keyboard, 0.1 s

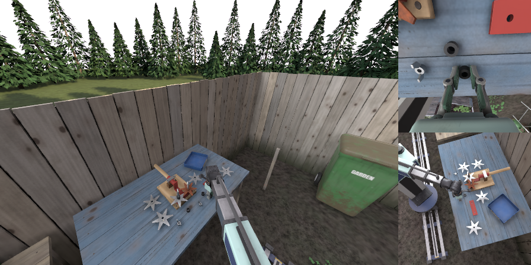R 78 824 593, 0 100 0, 69 0 72, 23. Base. Camera 840, 0 48 88, 100 0 0

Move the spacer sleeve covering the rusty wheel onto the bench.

> z19
